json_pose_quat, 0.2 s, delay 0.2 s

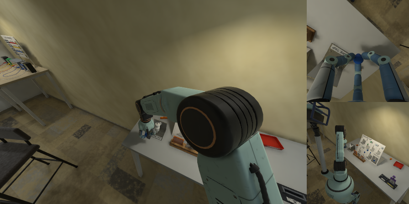R 415 319 81, 0 0 -100, 17 99 0, 19, tips 0 -16 146, 16 9 146, -15 9 146. Base. Camera 57 223 666, 76 11 -65, 15 -99 0
{"arm": {"position": [0.415, 0.319, 0.081], "rotation": [0.001, -0.084, -0.996, -0.002], "gripper": 0.019, "thumb": [0.000, -0.016, 0.146], "index": [0.016, 0.009, 0.146], "middle": [-0.015, 0.009, 0.146]}, "base": [0.000, 0.000, 0.000]}

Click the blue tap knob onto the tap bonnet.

{"arm": {"position": [0.448, 0.289, 0.162], "rotation": [0.004, -0.048, -0.999, 0.000], "gripper": 0.016, "thumb": [0.000, 0.009, 0.130], "index": [-0.016, -0.009, 0.121], "middle": [0.018, -0.010, 0.120]}}
